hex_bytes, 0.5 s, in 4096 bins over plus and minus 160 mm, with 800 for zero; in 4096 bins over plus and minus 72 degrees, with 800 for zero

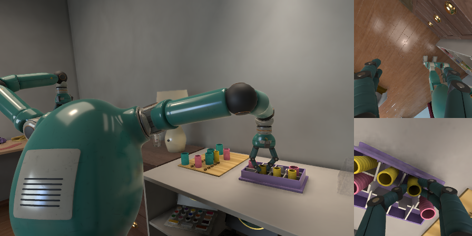R 342 338 848, -4 100 0, -98 -4 17, 19, tips 0 -18 145, 12 17 146, -12 18 146. L -641 104 1173, 0 100 0, 99 0 -17, 126, tips 0 75 145, 12 -74 147, -12 -74 147. Base. Camera 404, -1 12 99, 100 7 0

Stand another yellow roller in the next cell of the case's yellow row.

800800800800800800C5D8006FC85A8008D58348008D0836800800800800800800000800800800800800800800800800800800800
